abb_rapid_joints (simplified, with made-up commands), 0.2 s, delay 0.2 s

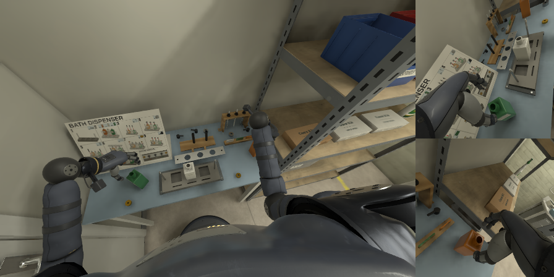R joints 9 8 5 108 -29 -104 63, 459 -389 152, 0 0 -100, 19 -98 0, 62, tips 15 9 125, 24 85 126, 7 85 126, -10 40 66, -21 39 59. L joints -2 24 8 122 49 -89 -31, 422 254 183, 0 0 -100, -73 68 0, 70, tips 15 -5 124, 24 -89 125, 6 -90 125, -10 -40 66, -21 -39 60. Torso joints 899. Base. Camera 121 -16 740, 56 -13 -82, -23 -97 0
T_ROB_R: MoveAbsJ [9.1,7.8,5.5,108.2,-29.4,-104.0,62.6], v10, fine, tool0;
T_ROB_R: g_MoveTo 61.6;
T_ROB_R: Set_thumb [14.8,8.6,124.6];
T_ROB_R: Set_index [23.8,85.2,125.6];
T_ROB_R: Set_middle [6.8,85.2,125.6];
T_ROB_R: Set_ring [-9.7,40.2,65.8];
T_ROB_R: Set_little [-20.9,39.2,59.1];
T_ROB_L: MoveAbsJ [-2.0,23.8,7.8,121.9,48.7,-88.8,-30.6], v10, fine, tool0;
T_ROB_L: g_MoveTo 69.7;
T_ROB_L: Set_thumb [15.1,-4.6,124.3];
T_ROB_L: Set_index [23.8,-89.1,125.5];
T_ROB_L: Set_middle [5.8,-89.6,125.3];
T_ROB_L: Set_ring [-10.2,-40.5,66.3];
T_ROB_L: Set_little [-21.1,-38.7,60.1];
Set_torso [899.0];
Set_base [0.0,0.0,0.0];

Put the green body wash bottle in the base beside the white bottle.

T_ROB_R: MoveAbsJ [9.1,7.7,5.4,108.2,-29.5,-104.1,62.6], v10, fine, tool0;
T_ROB_R: g_MoveTo 61.2;
T_ROB_R: Set_thumb [14.8,8.2,124.6];
T_ROB_R: Set_index [23.8,85.6,125.6];
T_ROB_R: Set_middle [6.8,85.0,125.6];
T_ROB_R: Set_ring [-9.7,40.2,65.5];
T_ROB_R: Set_little [-21.1,39.2,58.9];
T_ROB_L: MoveAbsJ [-3.8,23.3,8.8,116.9,48.8,-84.6,-35.7], v100, fine, tool0;
T_ROB_L: g_MoveTo 64.0;
T_ROB_L: Set_thumb [15.1,-6.8,124.3];
T_ROB_L: Set_index [23.3,-87.5,125.4];
T_ROB_L: Set_middle [5.8,-87.6,125.3];
T_ROB_L: Set_ring [-10.2,-39.5,66.2];
T_ROB_L: Set_little [-21.1,-38.7,58.6];
